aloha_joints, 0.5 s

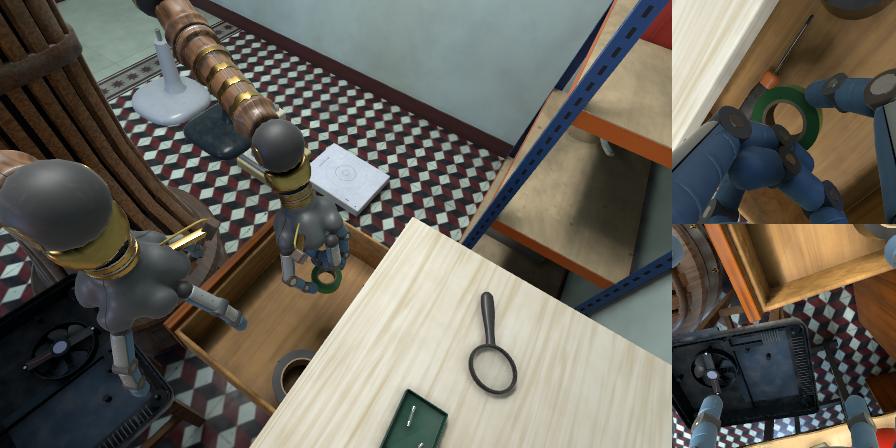R joints -7 4 -5 99 4 -101 76, 571 -131 247, 3 6 -100, 44 -90 -4, 195, tips 0 -110 179, 109 0 179, 0 109 179, -109 0 179. L joints 26 9 -45 79 2 -59 101, 705 110 157, 46 -8 -89, -17 -99 0, 54, tips 0 38 178, -17 0 140, 0 -36 180, 26 0 110. Torso joints 540. Camera 856 -187 808, -25 51 -82, 82 56 10
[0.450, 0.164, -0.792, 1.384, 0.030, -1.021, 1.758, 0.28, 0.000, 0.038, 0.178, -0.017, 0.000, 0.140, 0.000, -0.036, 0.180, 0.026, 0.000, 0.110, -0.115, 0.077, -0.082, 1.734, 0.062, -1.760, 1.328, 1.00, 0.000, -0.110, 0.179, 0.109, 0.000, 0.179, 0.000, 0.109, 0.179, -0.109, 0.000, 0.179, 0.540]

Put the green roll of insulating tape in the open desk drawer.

[0.380, 0.247, -0.838, 1.054, 0.048, -0.748, 1.863, 0.20, 0.000, 0.027, 0.174, -0.025, 0.000, 0.129, -0.001, -0.022, 0.175, 0.026, 0.000, 0.113, -0.115, 0.075, -0.082, 1.736, 0.062, -1.761, 1.328, 1.00, 0.000, -0.110, 0.179, 0.109, 0.000, 0.179, 0.000, 0.109, 0.179, -0.109, 0.000, 0.179, 0.540]
